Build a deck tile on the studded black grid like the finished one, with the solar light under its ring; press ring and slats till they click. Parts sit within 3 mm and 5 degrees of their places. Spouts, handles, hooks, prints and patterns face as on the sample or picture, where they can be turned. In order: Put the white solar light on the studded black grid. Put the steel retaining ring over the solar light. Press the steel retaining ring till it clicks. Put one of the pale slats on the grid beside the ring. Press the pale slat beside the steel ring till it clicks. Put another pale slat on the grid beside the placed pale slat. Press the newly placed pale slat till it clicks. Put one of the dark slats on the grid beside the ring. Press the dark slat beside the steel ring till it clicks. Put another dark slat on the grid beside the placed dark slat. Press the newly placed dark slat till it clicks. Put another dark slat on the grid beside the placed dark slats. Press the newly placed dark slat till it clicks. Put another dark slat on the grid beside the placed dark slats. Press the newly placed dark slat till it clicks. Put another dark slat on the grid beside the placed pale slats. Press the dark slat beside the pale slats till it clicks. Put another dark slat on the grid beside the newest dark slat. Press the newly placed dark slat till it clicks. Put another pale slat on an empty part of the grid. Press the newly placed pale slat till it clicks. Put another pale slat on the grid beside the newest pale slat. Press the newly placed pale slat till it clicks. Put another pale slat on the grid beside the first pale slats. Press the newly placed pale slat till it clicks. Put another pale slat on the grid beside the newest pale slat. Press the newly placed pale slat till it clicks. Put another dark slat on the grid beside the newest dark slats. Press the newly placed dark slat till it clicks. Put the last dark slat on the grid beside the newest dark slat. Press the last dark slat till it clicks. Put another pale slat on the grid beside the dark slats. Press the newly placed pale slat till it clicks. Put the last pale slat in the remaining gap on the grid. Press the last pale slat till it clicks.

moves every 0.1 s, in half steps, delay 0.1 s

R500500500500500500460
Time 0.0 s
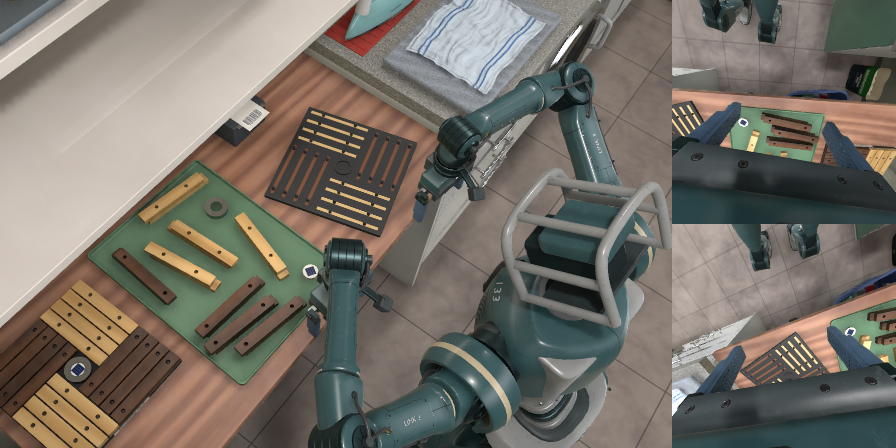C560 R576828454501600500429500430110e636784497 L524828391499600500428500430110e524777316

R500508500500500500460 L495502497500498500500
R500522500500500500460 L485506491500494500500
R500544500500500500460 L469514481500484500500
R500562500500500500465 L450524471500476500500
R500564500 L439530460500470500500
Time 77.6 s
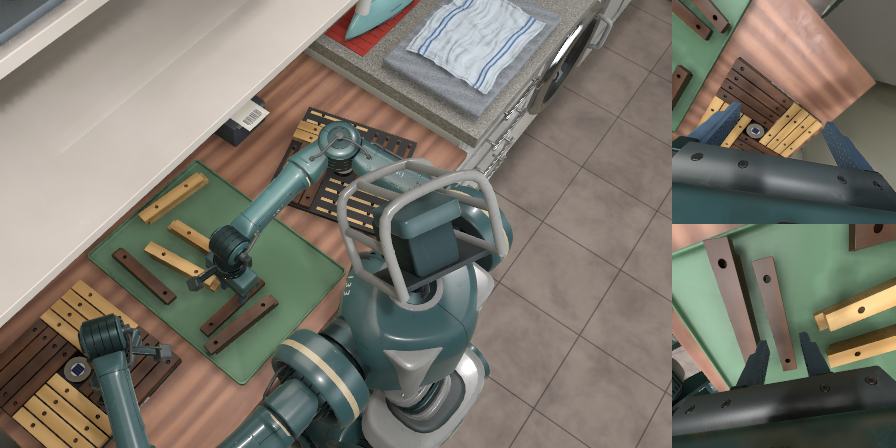C560 R471881423500600500425500566042e524813476 L428843361499600500482500402110e457820299

hold
hold
R502500501
hold
R500512500
R502526501
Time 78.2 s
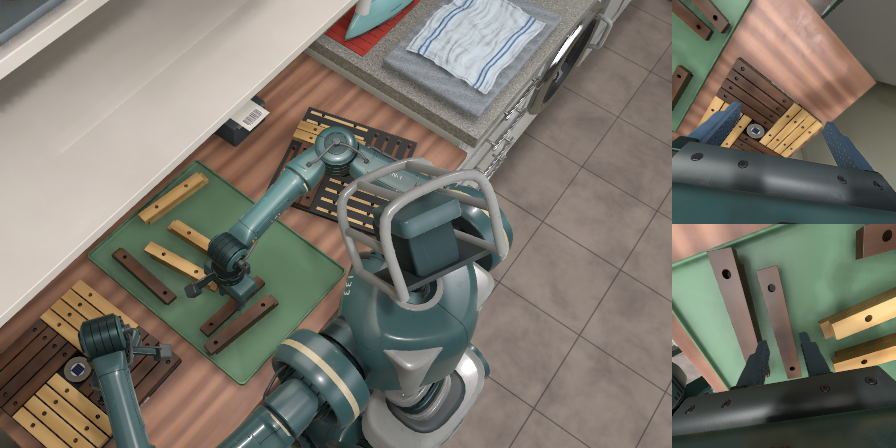C560 R471883421500600500425500566042e523814474 L428843361499600500482500402110e457820299

R502532501
R500530500
R498518499
R500508500
hold
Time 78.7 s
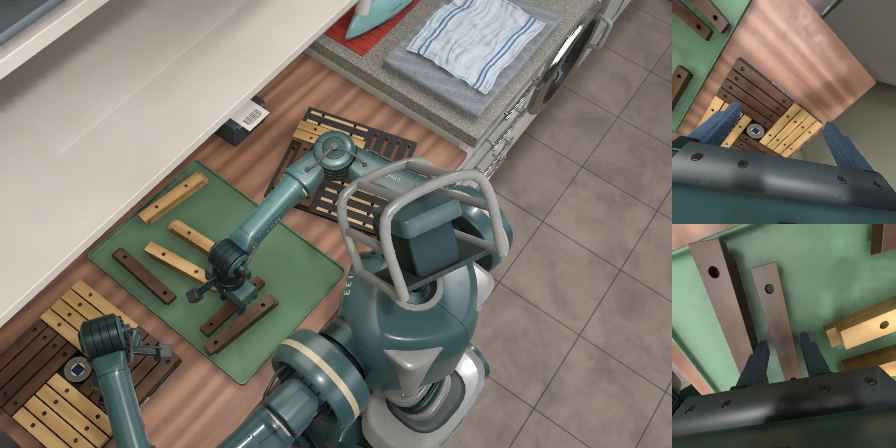C560 R471890421500600500425500566042e522818474 L428843361499600500482500402110e457820299

R502502501500500500460
hold
R500500500
hold
hold
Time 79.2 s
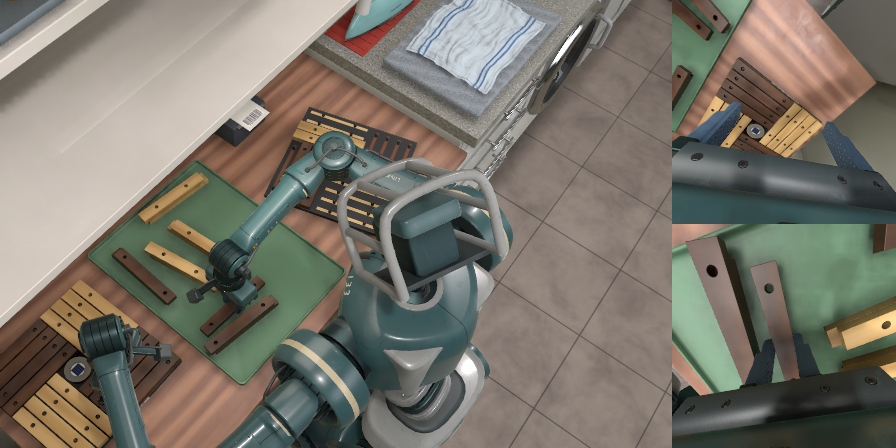C560 R471890421500600500425500566026e522818474 L428843361499600500482500402110e457820299

hold
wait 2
R500486500
R502470501
R504450514
R508442532500498500500
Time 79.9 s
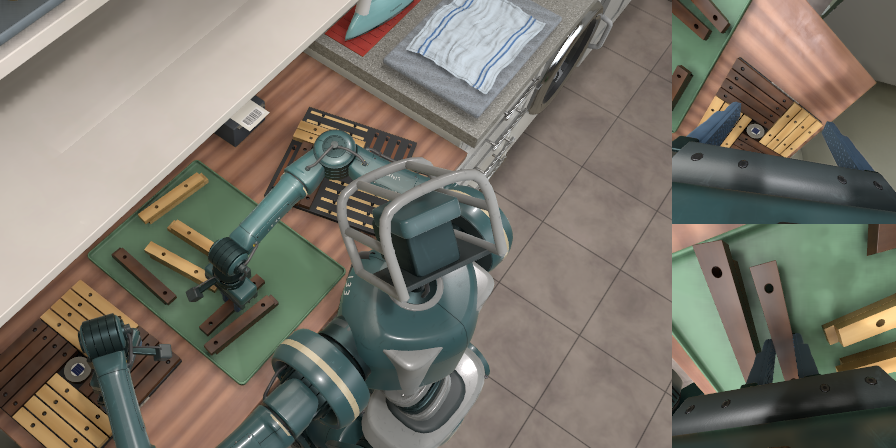C560 R471887421500600500425500566025e523816474 L428843361499600500482500402110e457820299

R515454560500492500500
R523472587498490499500
R527490605499488497500
R527498610501488498500
R529500611503488499500
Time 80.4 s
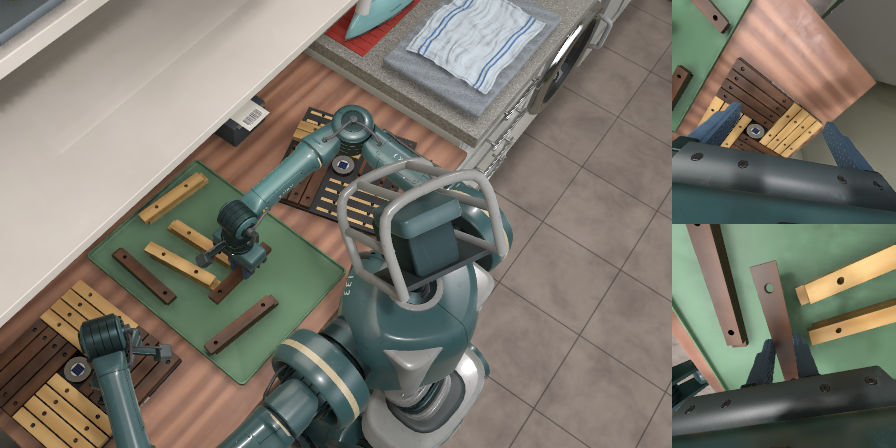C560 R475877439500600499421500561025e532811487 L428843361499600500482500402110e457820299

R530500609500488500500
R530500609500488500500
R527500610500488500500
R527500610501488498500
R529500611501488498500
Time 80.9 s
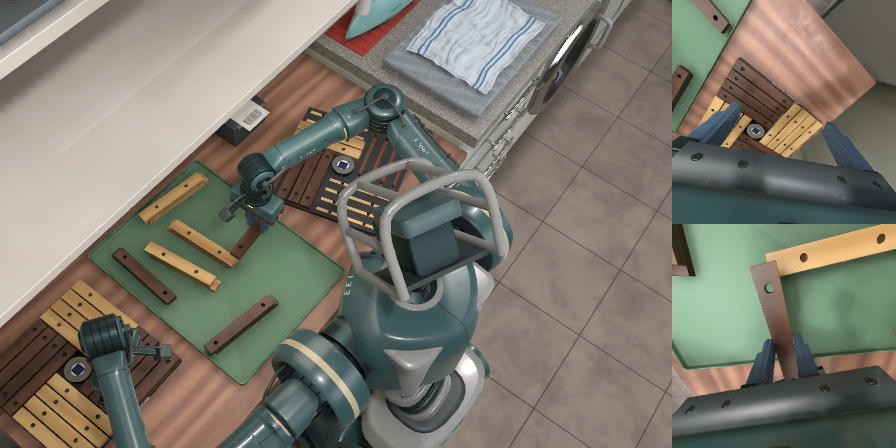C560 R483877468500600500414500551025e549812502 L428843361499600500482500402110e457820299

R530500609500486500500e557498529
R528500608502486501500
R527498610502488501500
R528502608500488500500
R527508601500488500500
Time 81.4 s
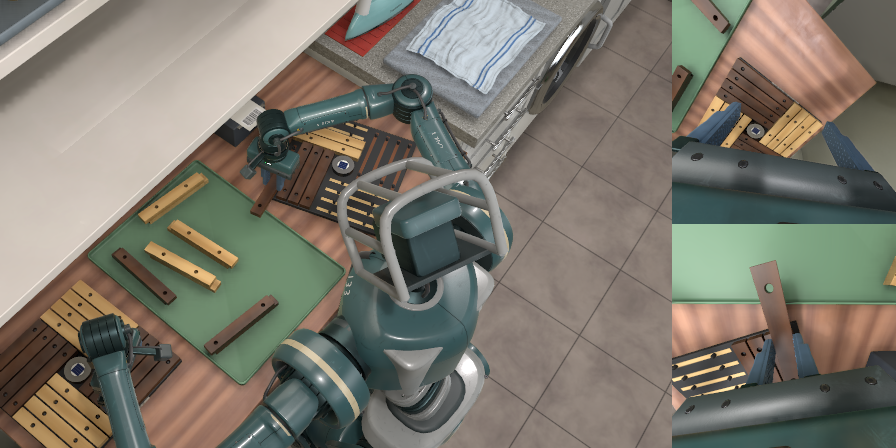C560 R490877497500600500409500541025e564812509 L428843361499600500482500402110e457820299

R523514585500490500500
R514522555
R505526525503498499500
R502518505
hold
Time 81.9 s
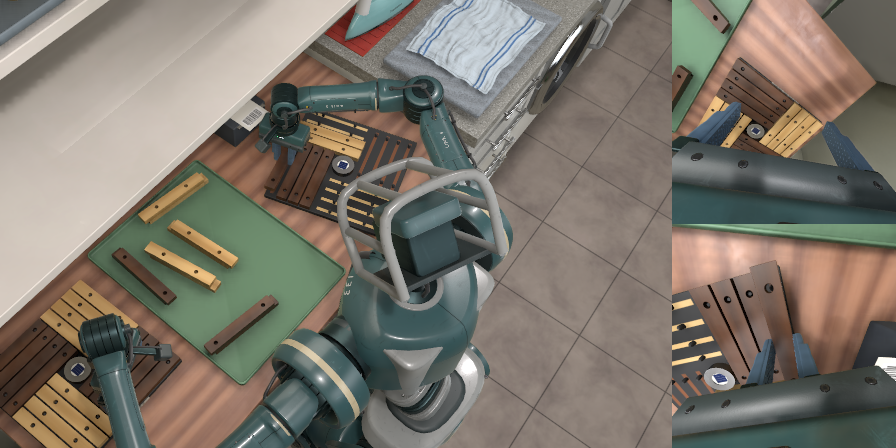C560 R495882515500600500406500535025e570815511 L428843361499600500482500402110e457820299

R500500500
hold
R500502500
R500506500
R500512500
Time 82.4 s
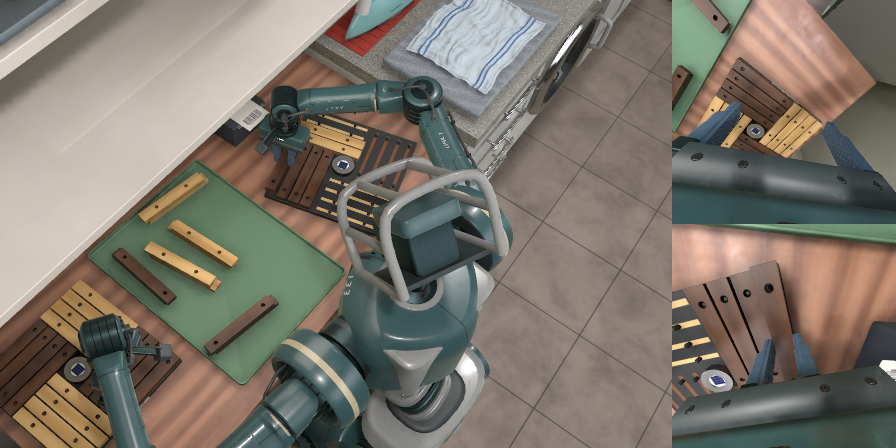C560 R495883515500600500406500535025e569816511 L428843361499600500482500402110e457820299

R500514500
R500516500500498500500
R499514502
R500512500
R500506500
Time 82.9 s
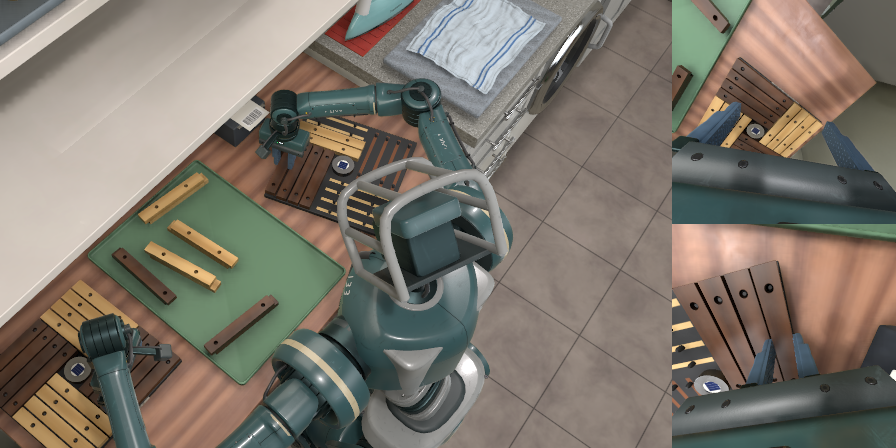C560 R495887515500600500406500534025e569818511 L428843361499600500482500402110e457820299

hold
R500502500
hold
R500502500500500500510
R500502500500500500508
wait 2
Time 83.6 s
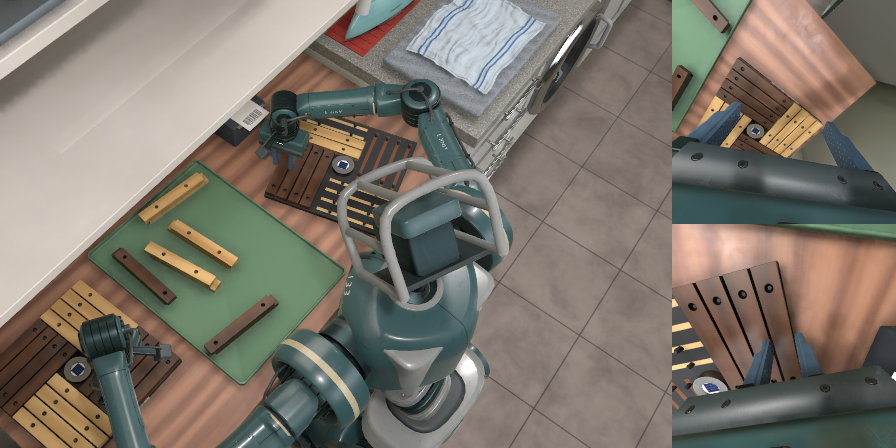C560 R495887515500600500406500534033e569818511 L428843361499600500482500402110e457820299

hold
R500498500
R500494500500500500480
R500494500
R500496500
hold
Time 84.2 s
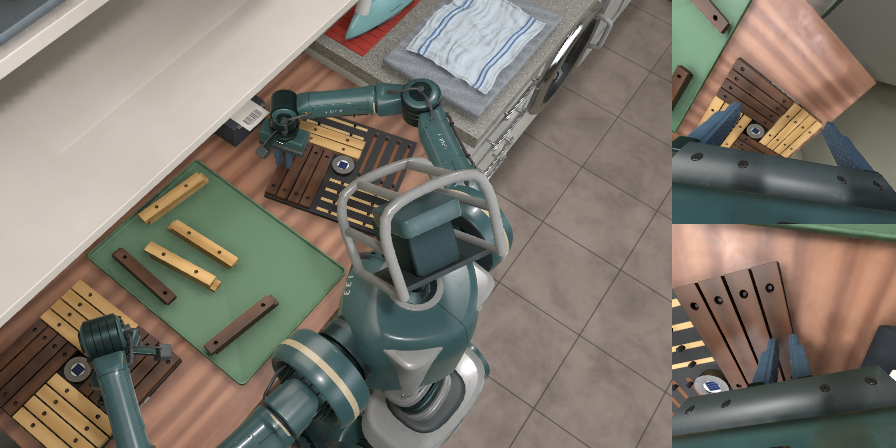C560 R495886515500600500406500534013e569818511 L428843361499600500482500402110e457820299

R500500500
R500506500
R500514500
R500520500
R500526500
R500532500
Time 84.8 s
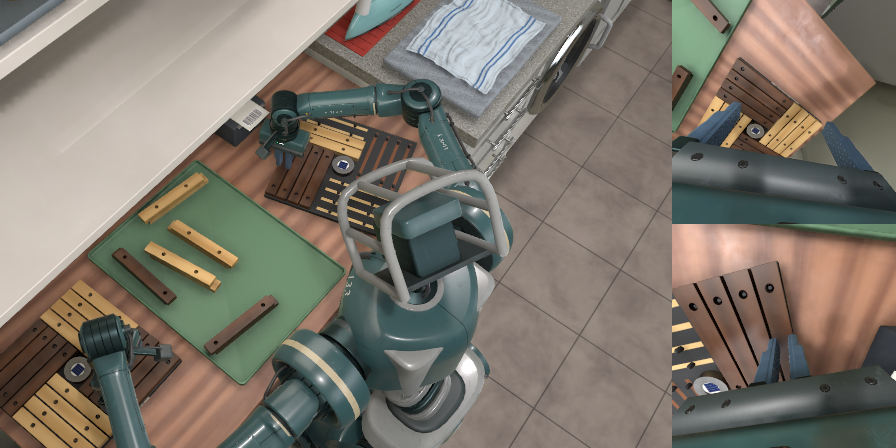C560 R495887515500600500406500534013e569818511 L429843361499600500482500402110e457820299

R500536500
R500538500
hold
hold
R500522500
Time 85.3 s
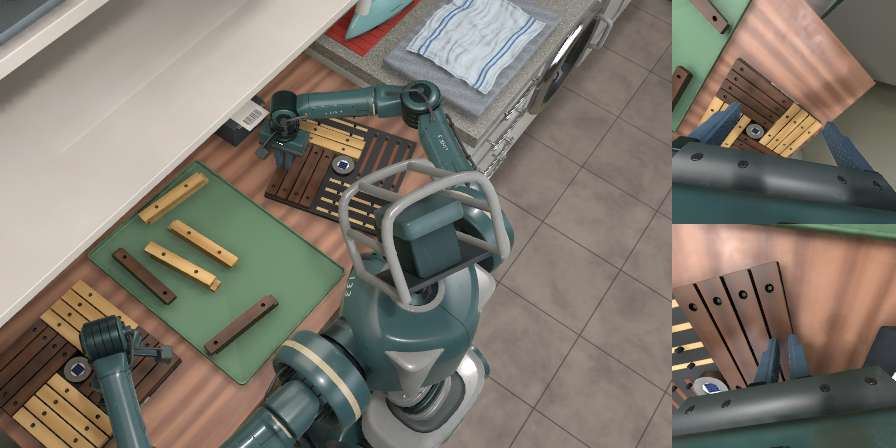C560 R495887515500600500406500534014e568818511 L429843360499600500482500402110e457820299

R501506498
R497478485499502502500
R494454465499504502529e503468499
R487454436502508501500
R483478409502512501500
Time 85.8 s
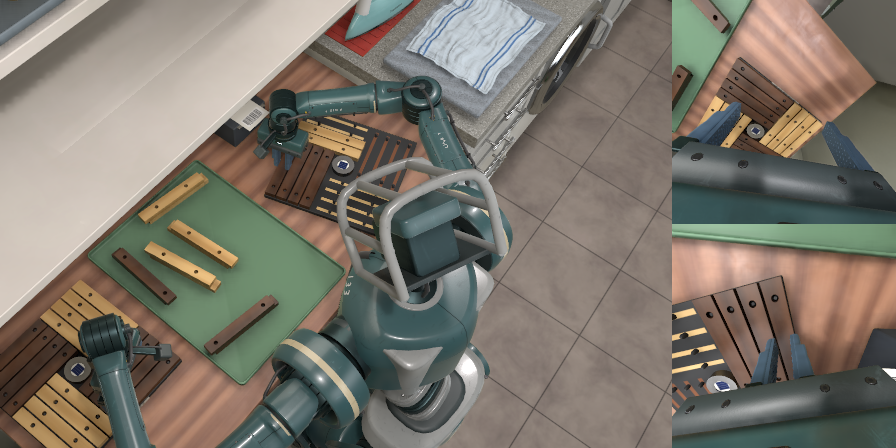C560 R494881510500600500407500536023e569815511 L428843361499600500482500402110e457820299

R481496397500514500500
R482500395498514499500
R480500394498512499500
R478500393500512500500
R480500394500514500500
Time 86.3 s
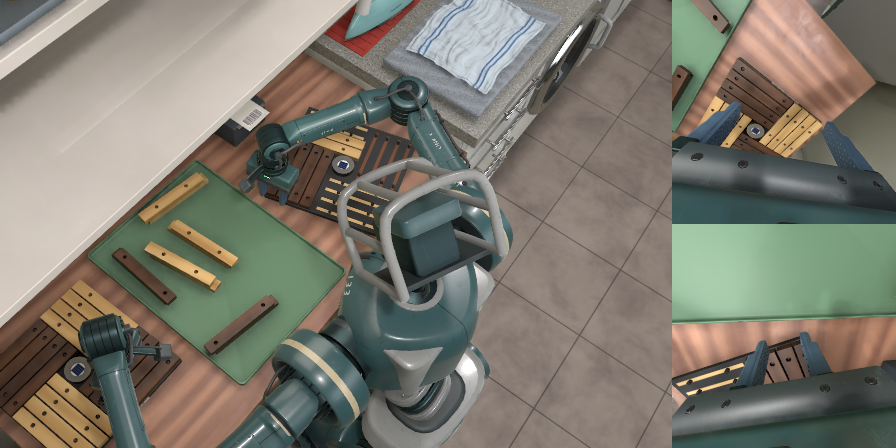C560 R489880483500600500411500547043e561813508 L428843361499600500482500402110e457820299

R480500394500514500500
R482502395500514500500
R480502394500512500500
R480500394497512501500e441496457
R480500394497514501500e439492449
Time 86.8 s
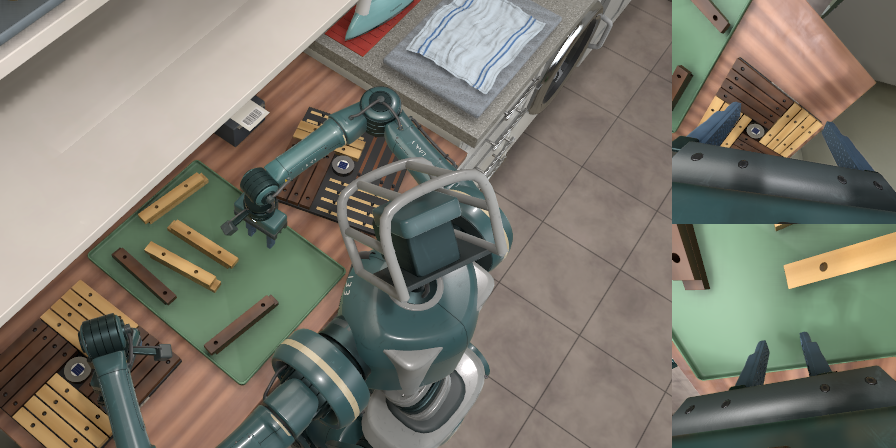C560 R484880455500600501418500557043e546812500 L428843361499600500482500402110e457820299

R480500394500514500500e439498445
R480500394500514500500e438498437
R480500394500512500500e444502436
R482500395499512502500e445506429
R482502397499512502500e450506428
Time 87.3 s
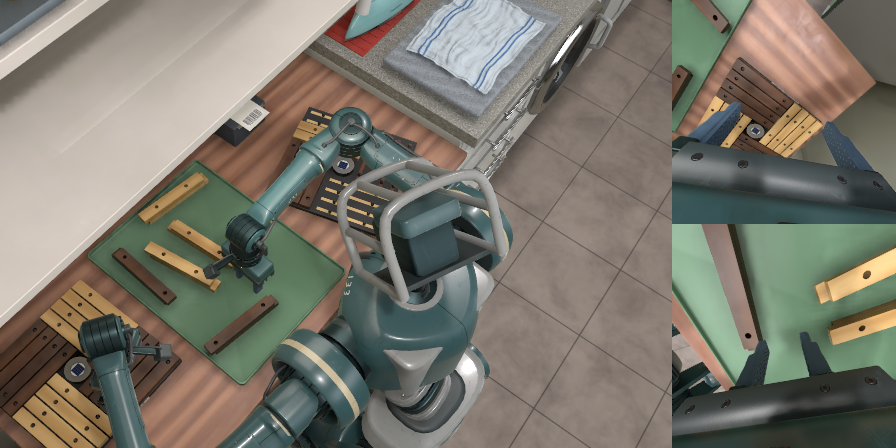C560 R479880427500600500425500566043e530811484 L428843361499600500482500402110e457820299

R482502406500512500500
R488504430498510499500
R492506455
R496506482499502502500
hold
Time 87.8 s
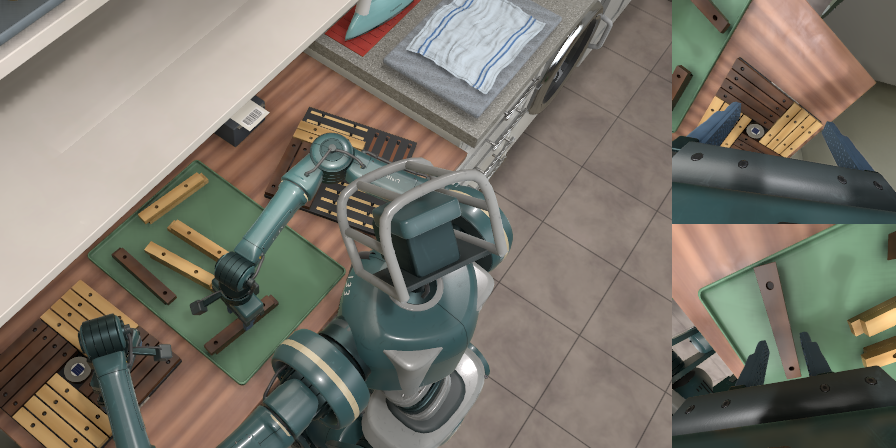C560 R476881408501600500431500572043e520813469 L428843361499600500482500402110e457820299

hold
R500500500
R500502500
R500510500
R500520500
R498526499
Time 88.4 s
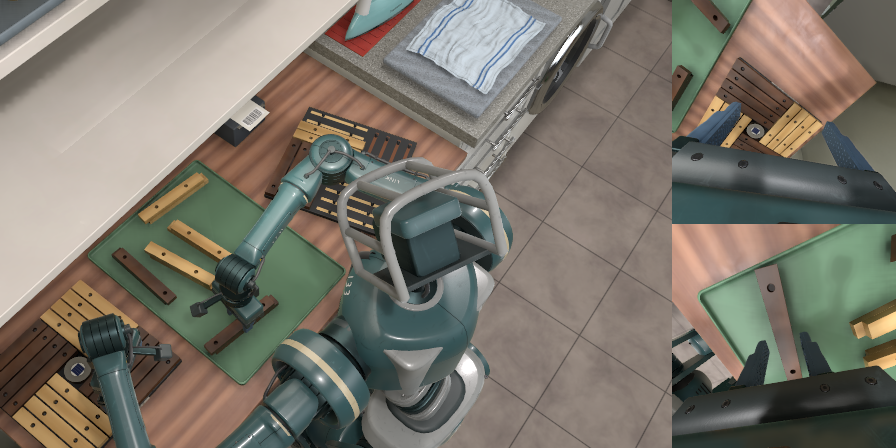C560 R476882408500600500431500572043e520813468 L428843361499600500482500402110e457820299

R498524499
R500516500
hold
R499502502
R499500502500500500460
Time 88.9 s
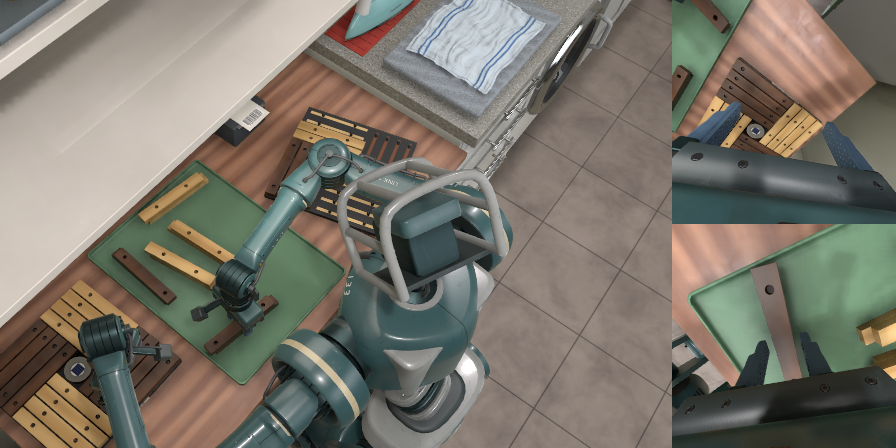C560 R476886408500600500431500572043e519816468 L428843361499600500482500402110e457820299

R500500500500500500460
R500500500500500500463
R500500500
hold
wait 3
R500486500
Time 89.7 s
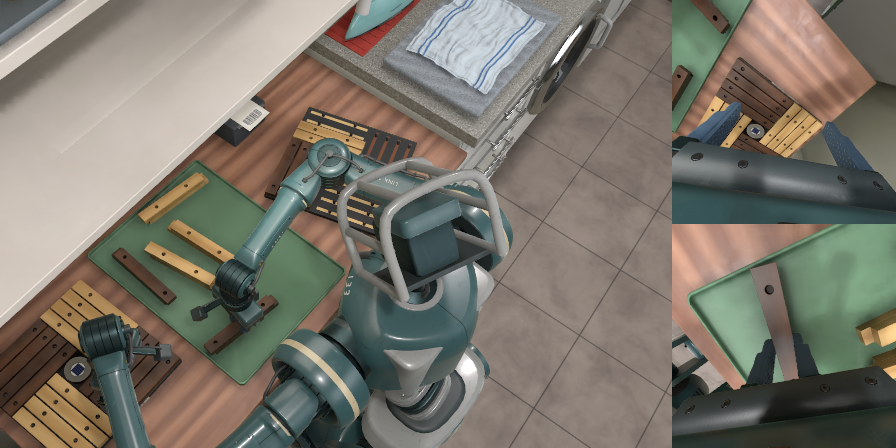C560 R475886408500600500431500572025e519816468 L428843361499600500482500402110e457820299

R503470504
R515458524500498500500
R531456548500494500500
R544470574500492500500
R555488588501490498500
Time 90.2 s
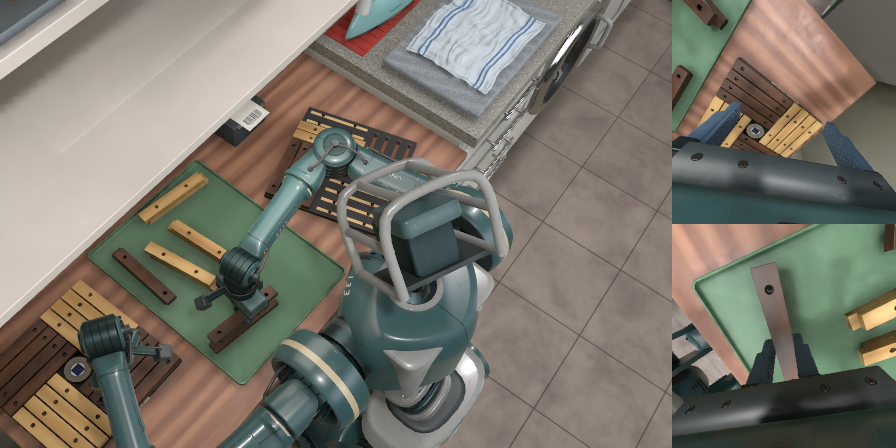C560 R478879413499600500430500571025e523811474 L428843361499600500482500402110e457820299

R559498597501488498500
R561500598501488498500
R561500598501490498500
R559500597500490500500
R559502597500490500500
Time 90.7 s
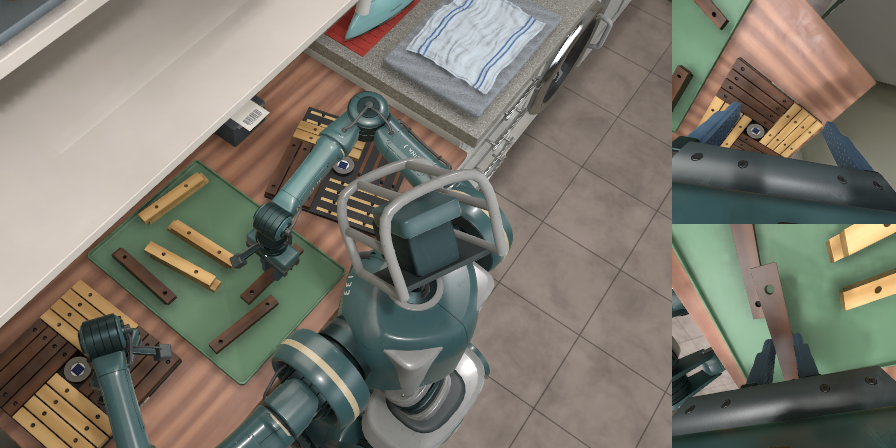C560 R494877438500600500423500564025e541809496 L428843361499600500482500402110e457820299

R560502600501488498500
R561500598501488498500e602496548
R561498598501490498500e609498543
R561500598500490500500e610498532
R560500600500490500500
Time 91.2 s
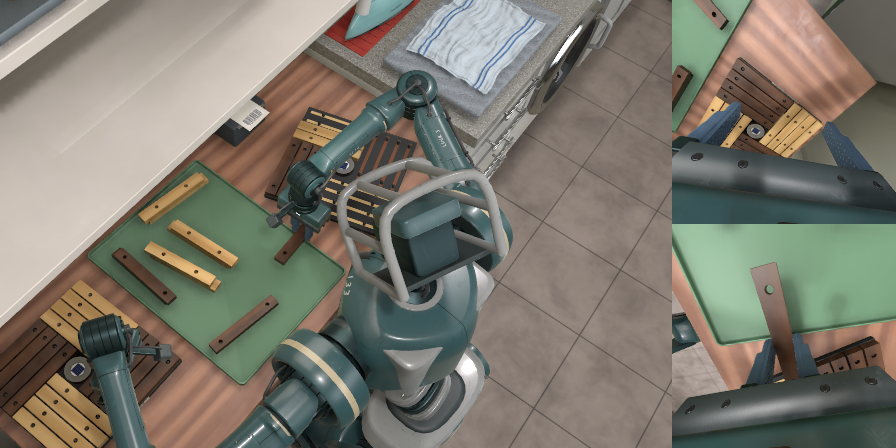C560 R509877464500600500417500556025e568809510 L428843361499600500482500402110e457820299

R559500597501490498500
R559500597501488498500
R561500598501488498500
R561500598500490500500
R559500597502490501500
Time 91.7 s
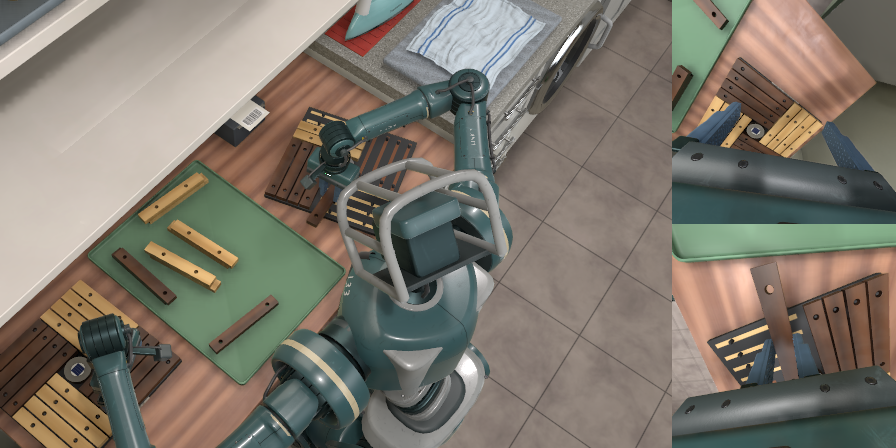C560 R525877490500600499412500547025e596812514 L428843361499600500482500402110e457820299

R559500597503490499500e576508486
R560500600501488498500e568504484
R559500597501488498500e554502484
R555508588500490500500
R547514577500492500500
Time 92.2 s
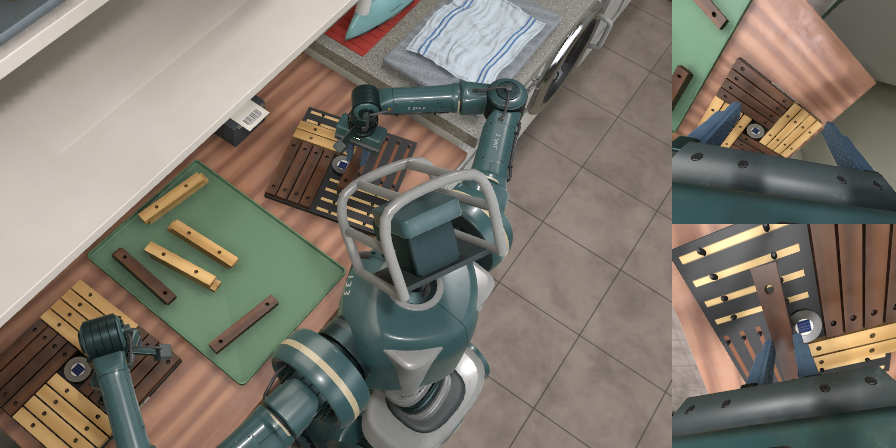C560 R541877516500600500408500539025e615814510 L428843361499600500482500402110e457820299

R530522550
R513526523503498499500
R503520504
hold
hold
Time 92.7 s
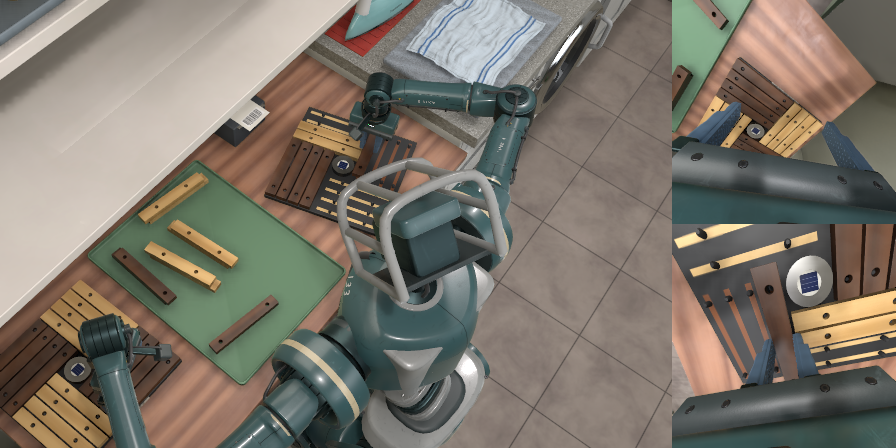C560 R548883527500600500406500535025e620816509 L428843361499600500482500402110e457820299

R500498500
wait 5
R499504502500498500500
R499510502
R500516500
R500516500
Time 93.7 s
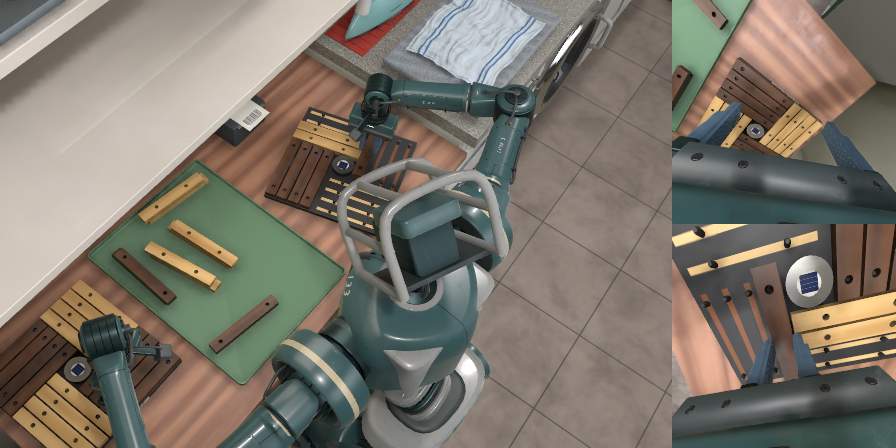C560 R547883527500600500406500534025e619816509 L428843361499600500482500402110e457820299

R500514500
R500512500
hold
hold
hold
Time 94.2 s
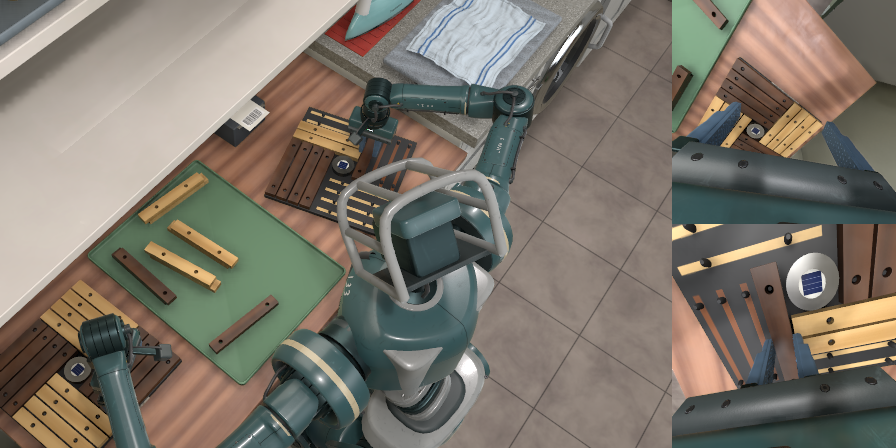C560 R548887527500600500406500534025e619817509 L428843361499600500482500402110e457820299

R500500500500500500510
R500500500500500500508
hold
hold
R500498500
R500494500
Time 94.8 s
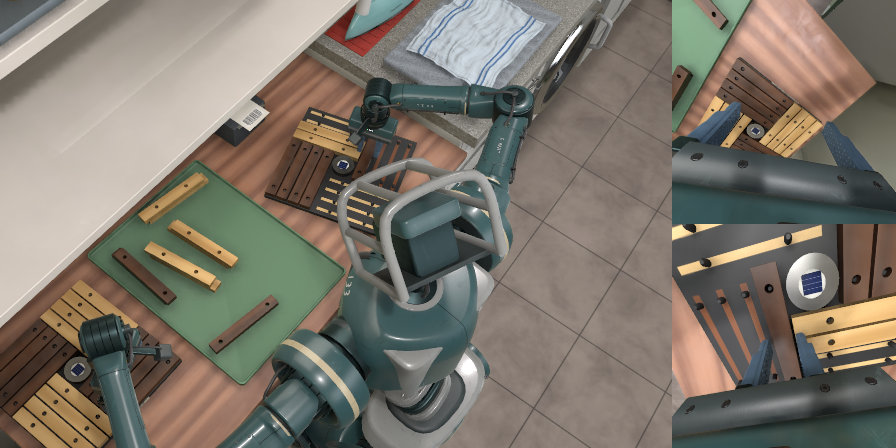C560 R547887527500600500406500534033e619817509 L428843361499600500482500402110e457820299

R500492500500500500480
hold
hold
hold
R500504500
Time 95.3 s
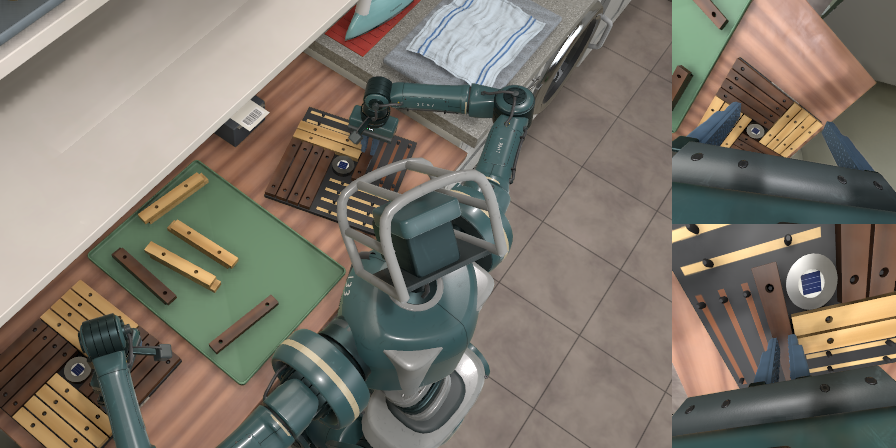C560 R548886527500600500406500534013e619817509 L428843361499600500482500402110e457820299

R500510500
R500516500
R500520500
R500528500
R500534500
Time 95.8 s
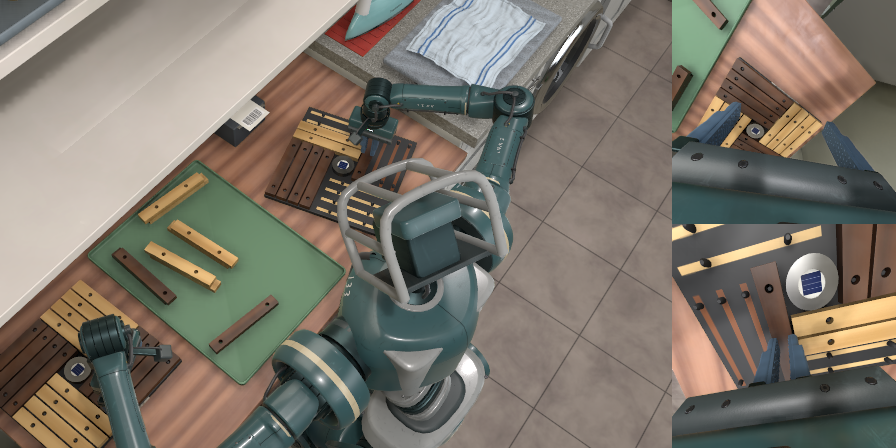C560 R547887527500600501406500534014e619817509 L429843360499600500482500402110e457820299

R501536498
hold
hold
R501520498
R500502496
R490476481
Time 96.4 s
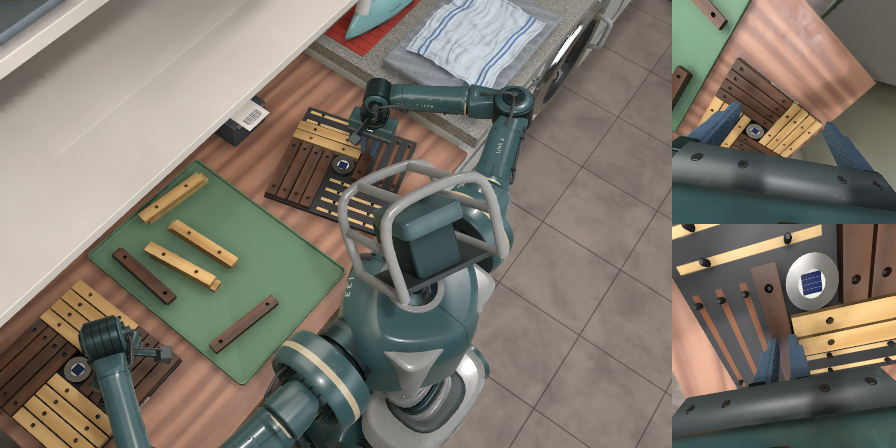C560 R547887528500600500406500534014e619817509 L429844360499600500482500402110e457820299

R476454460499504502529
R460458435499508502500
R448482415500510500500e464482512
R444498406500510500500
R442500405500512500500
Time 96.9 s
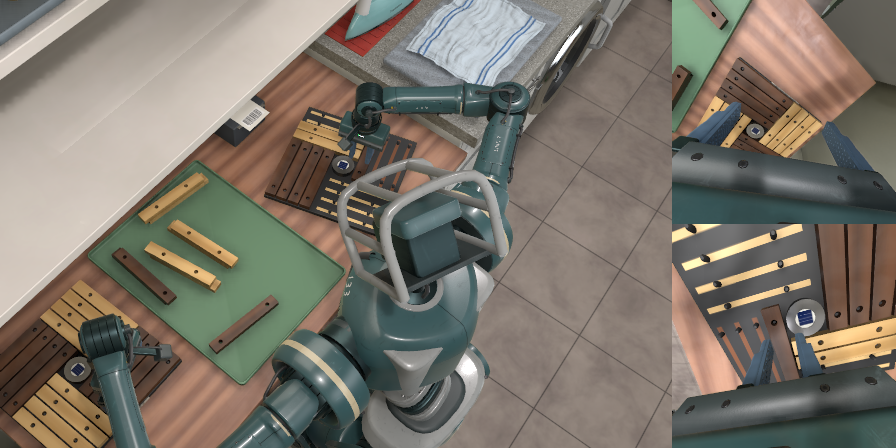C560 R540880515500600500408500539036e615815510 L428843361499600500482500402110e457820299

R441500403500512500500
R441500403500510500500
R443500403499510502500e412490507
R443502403499512502500e408488503
R442502405498512499500e403488498
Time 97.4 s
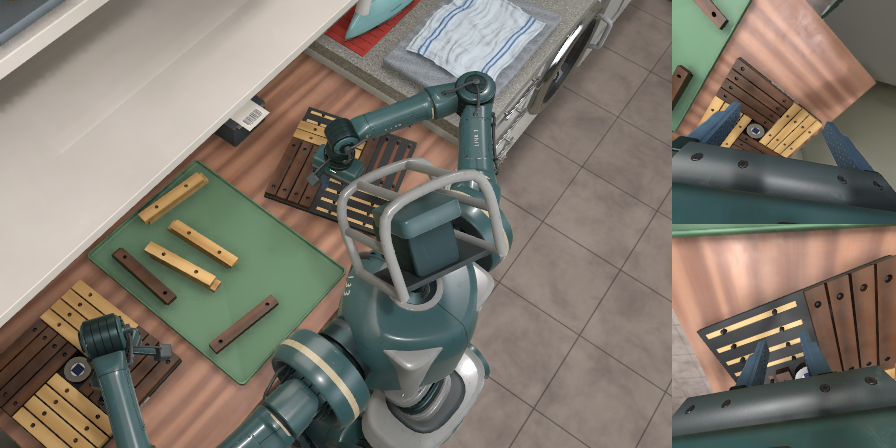C560 R525880489500600500412500547042e595812514 L428843361499600500482500402110e457820299

R443500403498512499500
R442498405499512502500
R443500403499510502500
R443500403499510502500
R441500403500512500500
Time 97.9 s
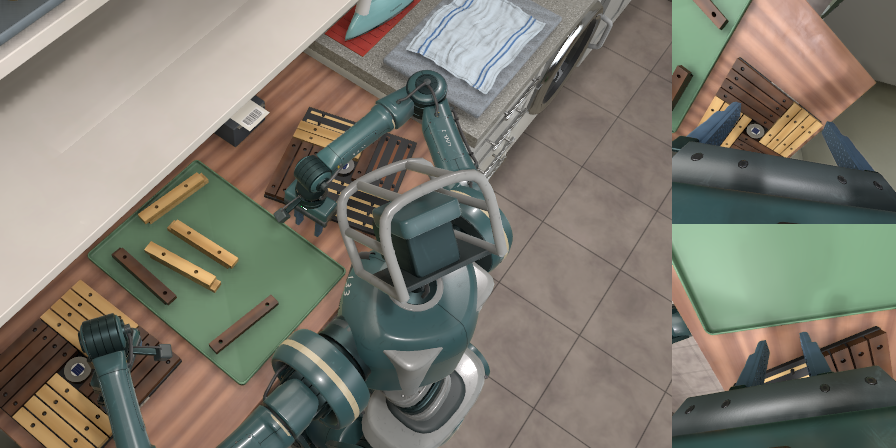C560 R510880464500600500417500556042e568811510 L429843361499600500482500402110e457820299

R441500403500512500500
R442500405500510500500e404500442
R443502403499510502500e411500437
R442500405499512502500e419502431
R443500403499512502500e424502425
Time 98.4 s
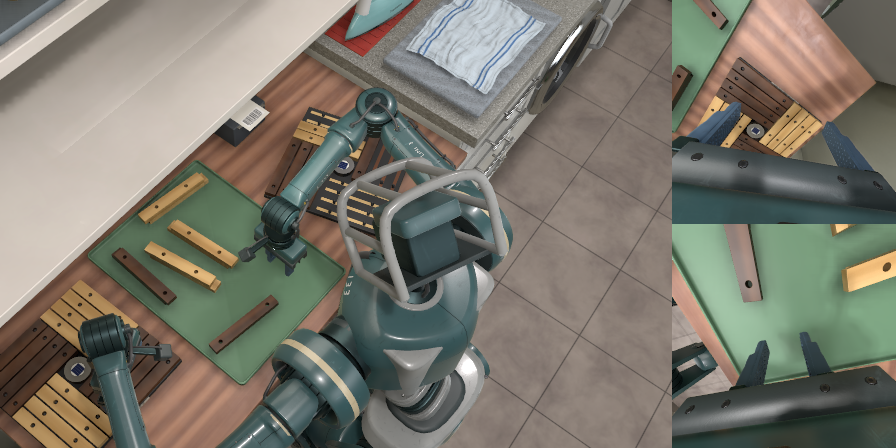C560 R495880439500600501423500564042e541811496 L428843361499600500482500402110e457820299

R442500405499510502500
R444504409500510500500
R450510416500510500500
R465518443
R483524473499502502500
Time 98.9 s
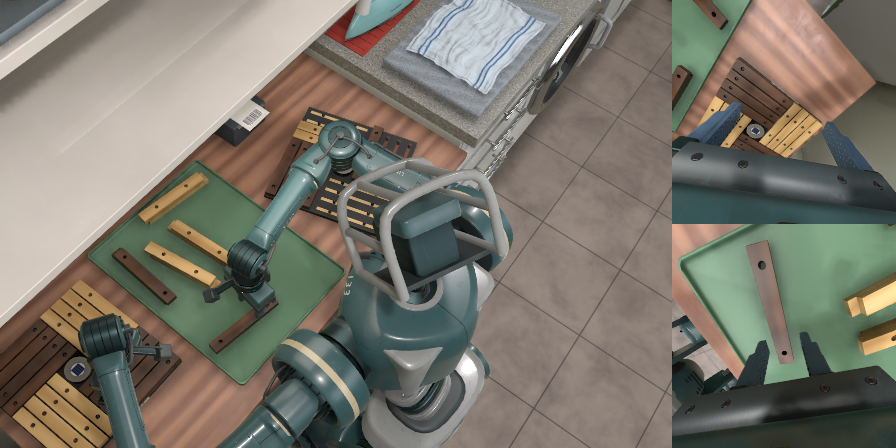C560 R480881414501600500430500572042e523813474 L428843361499600500482500402110e457820299

R493518492
hold
hold
hold
R502510501
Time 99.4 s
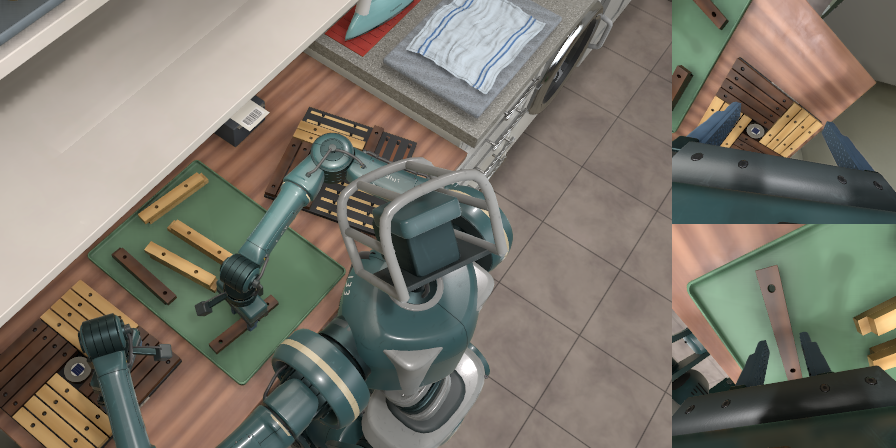C560 R478884410500600500431500572042e521815471 L428843361499600500482500402110e457820299

R502522501
R502526501
R499524502
R499516502
R500508500
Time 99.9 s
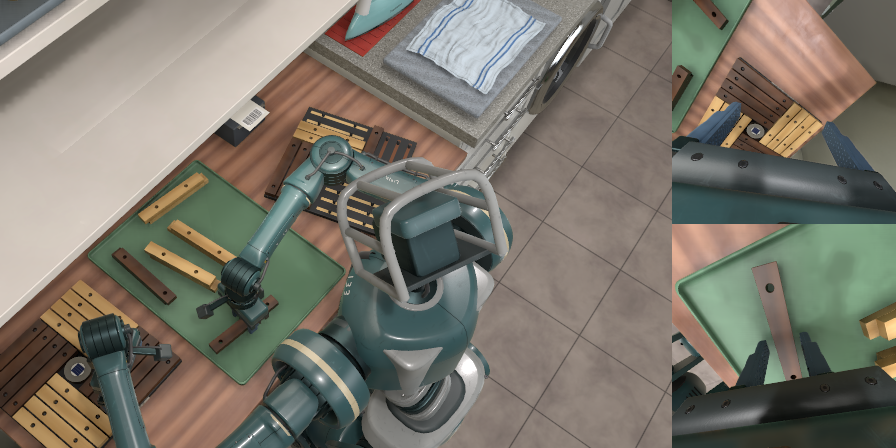C560 R478889411500600500431500572042e521818471 L428843361499600500482500402110e457820299

hold
hold
R500500500500500500460
R500500500500500500460
R500500500500500500460
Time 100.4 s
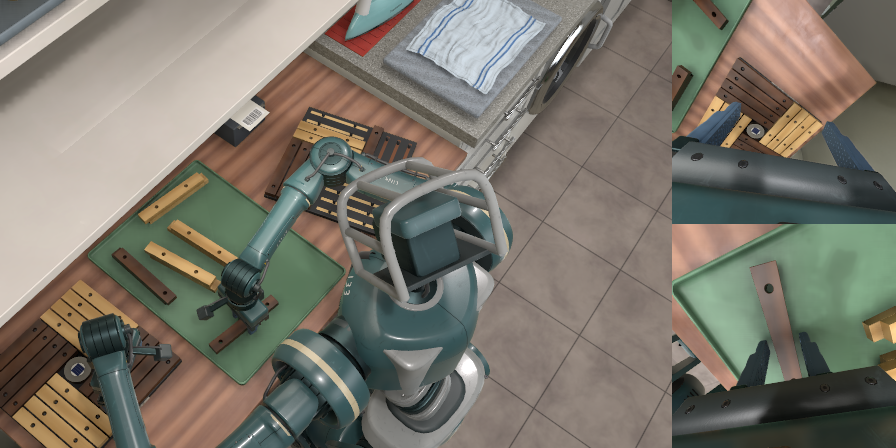C560 R478890411500600500431500572036e521818471 L428843361499600500482500402110e457820299

hold
hold
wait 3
R500486500
R501472503
R506452510
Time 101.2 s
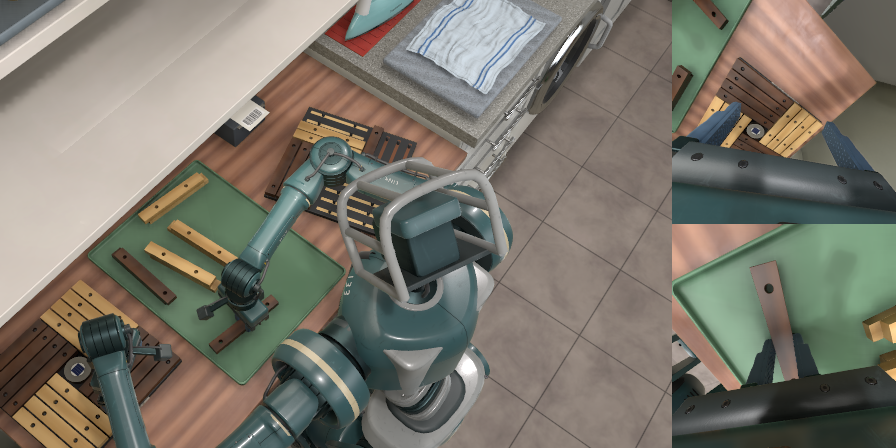C560 R478889411500600500431500572025e521818471 L428843361499600500482500402110e457820299

R514442521500498500500
R530452546500494500500
R547472568500492500500
R558486583500490500500
R559496589501490498500
